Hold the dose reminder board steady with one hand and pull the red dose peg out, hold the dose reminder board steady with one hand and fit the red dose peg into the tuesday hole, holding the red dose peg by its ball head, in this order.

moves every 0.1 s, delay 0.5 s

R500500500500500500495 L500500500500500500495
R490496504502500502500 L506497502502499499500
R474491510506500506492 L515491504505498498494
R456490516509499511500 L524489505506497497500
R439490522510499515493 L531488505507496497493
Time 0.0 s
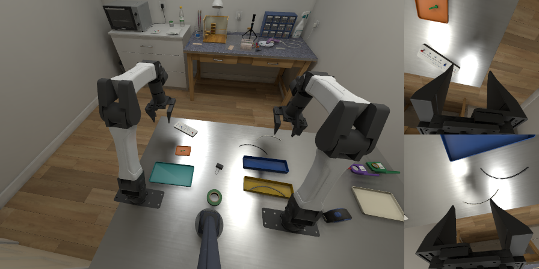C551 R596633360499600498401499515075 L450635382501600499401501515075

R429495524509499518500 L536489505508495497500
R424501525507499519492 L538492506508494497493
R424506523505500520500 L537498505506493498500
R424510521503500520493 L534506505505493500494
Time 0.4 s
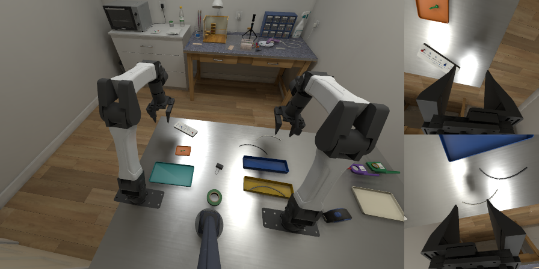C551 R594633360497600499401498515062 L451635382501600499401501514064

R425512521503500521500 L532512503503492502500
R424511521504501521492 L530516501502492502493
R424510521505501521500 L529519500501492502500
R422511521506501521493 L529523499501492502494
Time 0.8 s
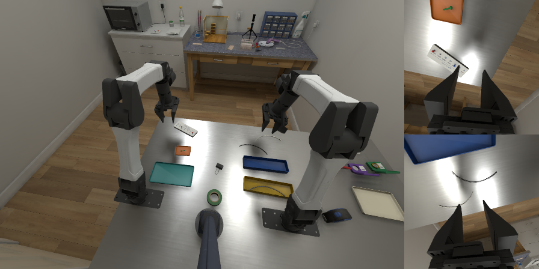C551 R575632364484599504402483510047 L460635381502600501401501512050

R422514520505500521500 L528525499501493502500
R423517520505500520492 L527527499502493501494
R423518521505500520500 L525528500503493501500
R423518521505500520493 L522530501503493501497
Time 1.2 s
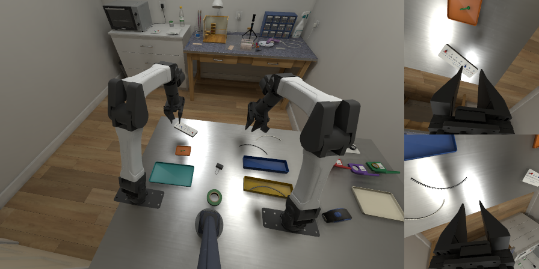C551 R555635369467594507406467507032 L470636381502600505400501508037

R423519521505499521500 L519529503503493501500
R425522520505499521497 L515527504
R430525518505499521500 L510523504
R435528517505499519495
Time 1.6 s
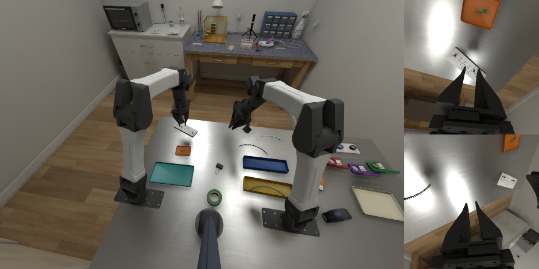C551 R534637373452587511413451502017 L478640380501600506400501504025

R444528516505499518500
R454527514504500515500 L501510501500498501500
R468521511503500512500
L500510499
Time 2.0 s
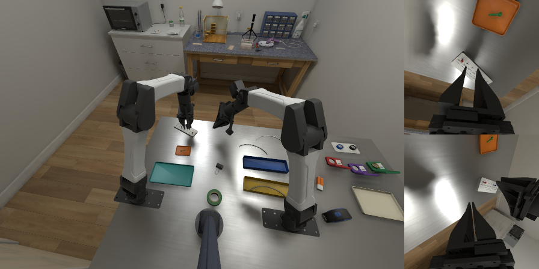C551 R513641378438577515422437497004 L483646380501600509400501499022

R489508505501500506500
hold
hold
hold
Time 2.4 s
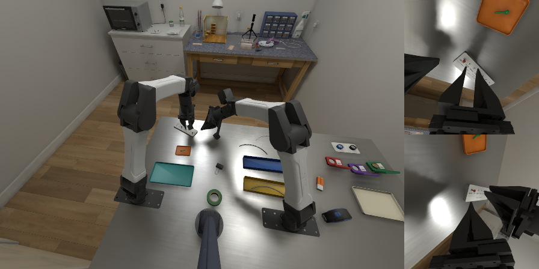C551 R498648381427567517432427493000 L484647381501599511400501498022

R497510498 L500509499499500502497
R494513502497499502500 L504513500
R491516507497499503500 L508517501500501503497
R489520510496498504500 L512521501500502503500
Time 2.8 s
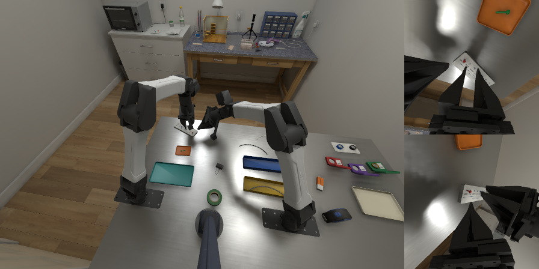C551 R495649383424562519436424491000 L484648381501599511400502497022

R487520512 L513522501501503503500
R489516510497498504500 L512519502
R491511507498498504500 L509515502
L505513502
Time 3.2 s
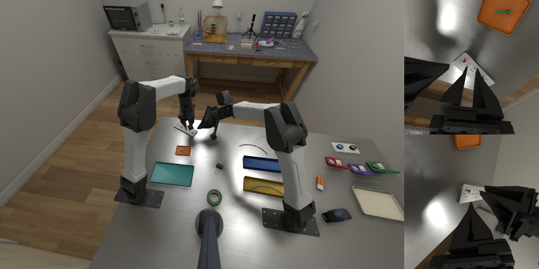C551 R494649383423561519436423491000 L484648381501599511400501497016

L502512501500500502500
hold
L500510500
R496503503
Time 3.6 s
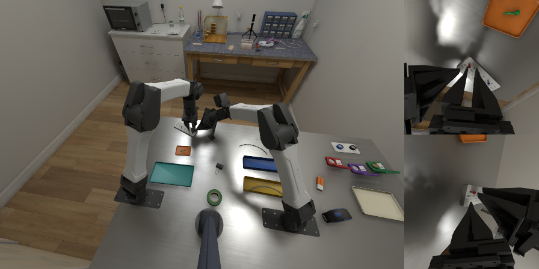C551 R492654386422561517437422493000 L488651381500599511400500500016

hold
R496505503 L501510499
R497511501 L502512498498500500500
R498518500499498501500 L504515498496500500500
R500523498498498500500 L504517497
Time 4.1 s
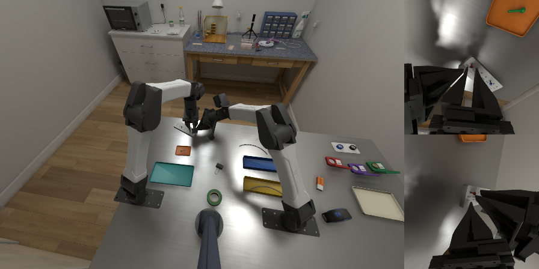C551 R491655386422560516439421493000 L489652381500599513400500501016

R503529495496499497500 L504519496495500500500
R510542489493500493500 L504516497
R517554484490502488500 L503513498
R526572476486503482500
R532586469483504477500
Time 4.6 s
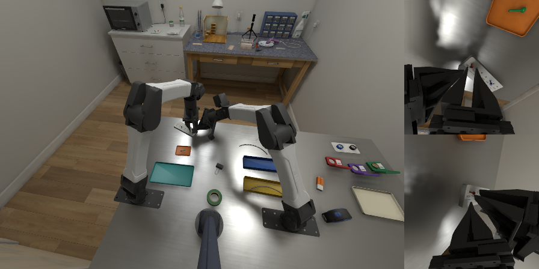C551 R491655387421559516439421492000 L489652381500599513400500501016

R533588467482504476500 L502511498497500500500
R533588467
R534587468
hold
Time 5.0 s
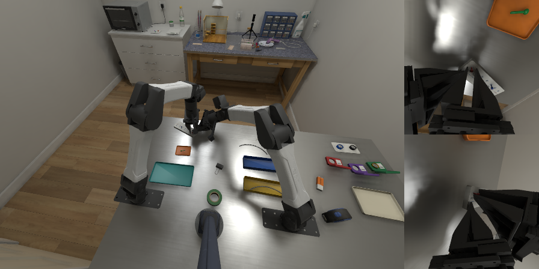C551 R491657387421560515439421493000 L489655381500600510400500501016

R534586468482504476500 L502507498498500500484
L501504499499500500500
L500501500
hold
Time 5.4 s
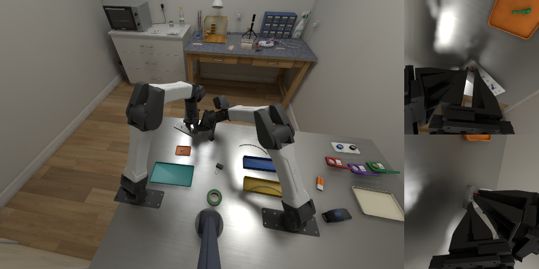C551 R491658386422560515438422493000 L489656381500600510400500501016

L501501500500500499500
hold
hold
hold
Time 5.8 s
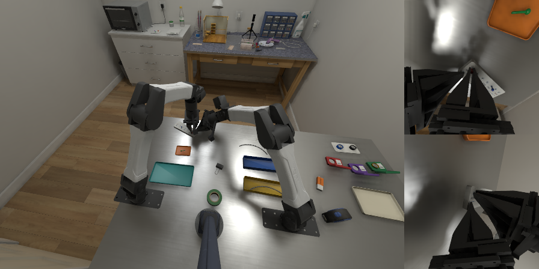C551 R491658386422560515438422493000 L489656381499600509400499501005

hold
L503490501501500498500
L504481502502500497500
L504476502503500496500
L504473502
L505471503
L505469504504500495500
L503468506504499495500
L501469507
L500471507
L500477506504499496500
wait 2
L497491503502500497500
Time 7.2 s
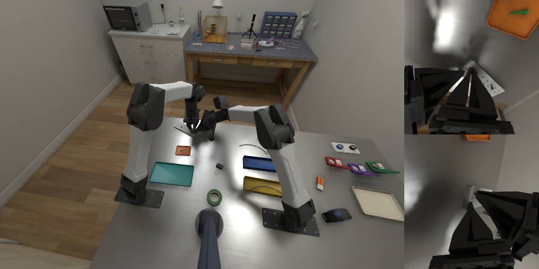C551 R491658386422560515438422493000 L489654381499600509400499500006

L493493504503501497500
L490494506503501496500
L488494506
L491494506503502496500
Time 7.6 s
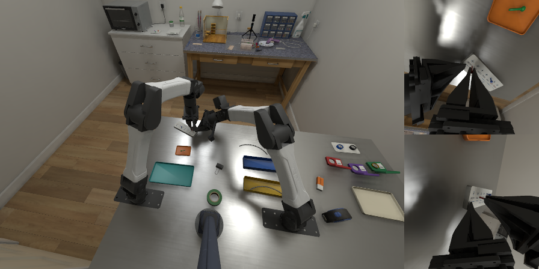C551 R491658386422560515438422493000 L489650383502599511400502499005

L495493505504502496500
hold
L500492502
hold
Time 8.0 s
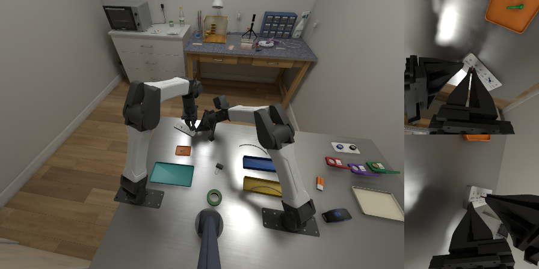C551 R491658386422560515438422493000 L487650383502599511400502499005

hold
hold
hold
L499496502502495499500
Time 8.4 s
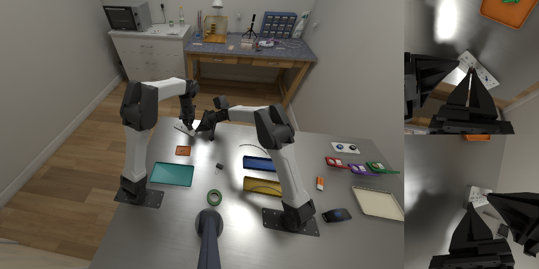C551 R491658386422560515438422493000 L485651384504599512400504500005

L499498502502491501500
hold
L499498502502492501500
hold
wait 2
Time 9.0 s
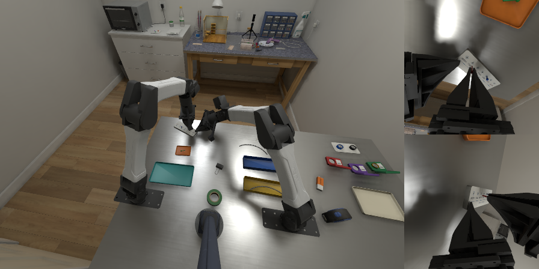C551 R491658386422560515438421493000 L485650384504599513400504500005

L498509499498499501500
L498518496495500503500
L497522495494501503500
L497523495
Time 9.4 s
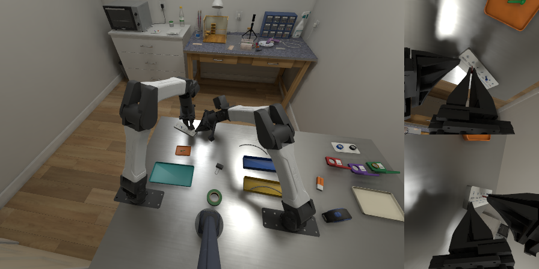C551 R491658386422560515438421493000 L485651385503599513400503494005

L497519496495501503500
L498513497
hold
hold
hold
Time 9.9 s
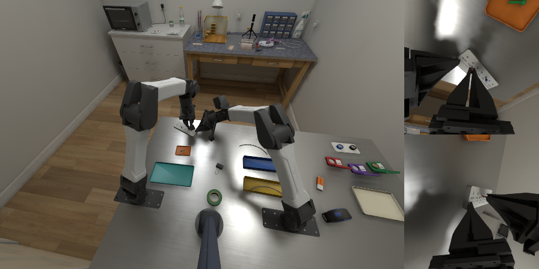C551 R491658386422560515438421493000 L485652384502599512400503493005

L497515496497500502500
L497520495
L495526492495500503500
L493531490494500505500
L492532489493500505500
L491533488492500506500
L491532488
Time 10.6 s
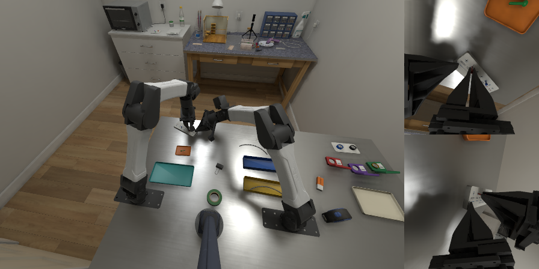C551 R491658386422560515438421493000 L485654384501599510400502493005

L491531488
hold
hold
L494519493495500504500
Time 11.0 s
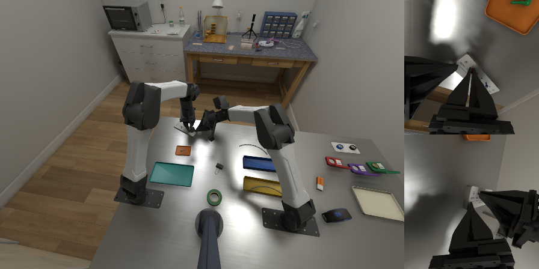C551 R491658386422560515438421493000 L485656384501599510400502493005

L497508498498500502500
L500500500500500500500
L502494502502500499500
L503491503503500498500
L503488504
L503488504504500498500
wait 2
L502494502502500499510
R533584469 L501498500500500500500
R529573474485503479500 L500499500
R523560481488503483500 L500497500
R517544486491502488500 L500489500
R510528492494501492500 L500478500
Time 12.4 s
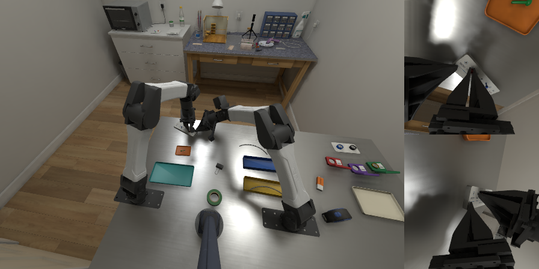C551 R491658386421560515439421493000 L485656384501599510400502493006

R504511497498500497500 L500468500
R498494501501499500500 L499460502
R497478503502499501500 L496457501
R499465503504499500500 L492455498500500500515
R508457495503499500500 L488454495
R519453484501499500518 L484454494500500500525
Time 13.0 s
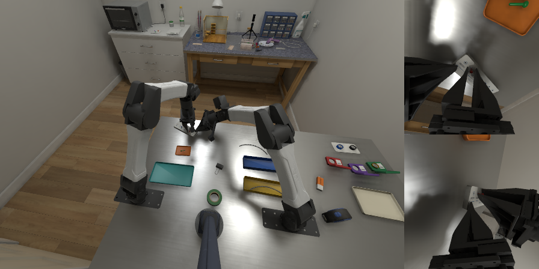C551 R491658387421560515439421493000 L485655383501600509400501493015

R531451475 L481458494
R540454468500499500524 L481464494
R543464469 L485473495501501499500
R539474472
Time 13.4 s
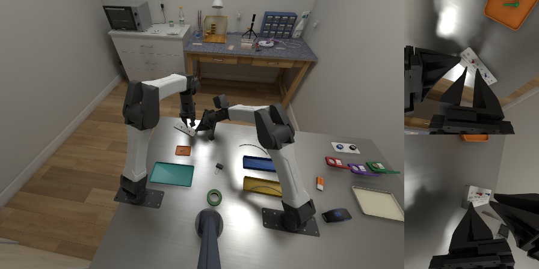C551 R491656387421559514439421493000 L485646385501600510400502493029

R527484478
R515490483
R507493489500498501500
hold
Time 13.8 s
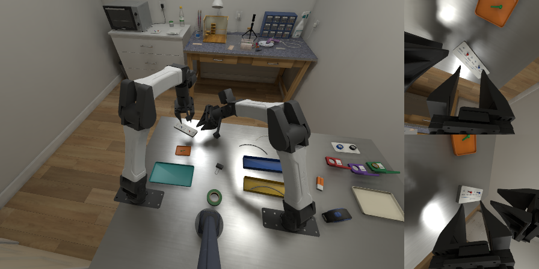C551 R499644381421559515439421492035 L480637384500600509400501492045

hold
hold
R500488496
hold
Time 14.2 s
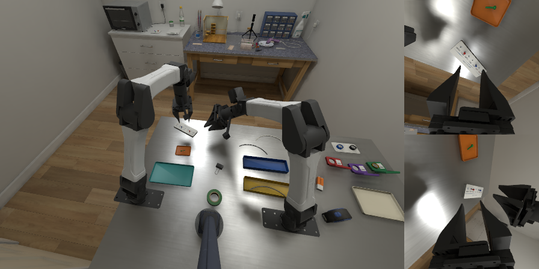C551 R507640376422560515438422493035 L479636383500600509400501493045

hold
hold
hold
hold
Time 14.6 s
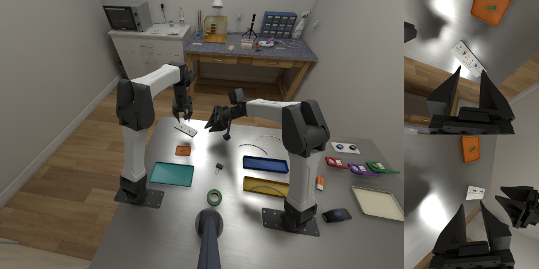C551 R507641375422561514438422494035 L479636383500600509400501493045

hold
hold
hold
hold
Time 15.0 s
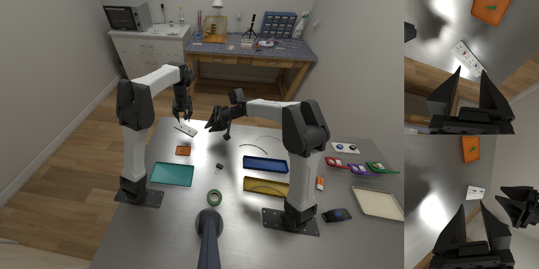C551 R507641375422561514438422494035 L479636383500600509400501493045

hold
